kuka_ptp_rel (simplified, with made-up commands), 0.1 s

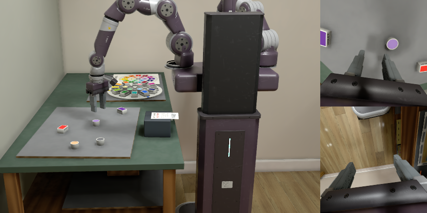R joints -23 40 15 103 0 21 23, 411 -35 77, 0 0 -100, 0 100 0, 94. L joints 98 24 43 89 3 23 -50, 15 555 74, 2 1 -100, -77 64 -1, 44. Torso joints 734. Base. Camera -1643 347 637, 95 -4 -32, -4 -100 0

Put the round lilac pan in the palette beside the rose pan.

L: PTP_REL {A1 2.27, A2 1.37, A3 -0.34, A4 -1.36, A5 -1.00, A6 0.10, A7 -1.71}
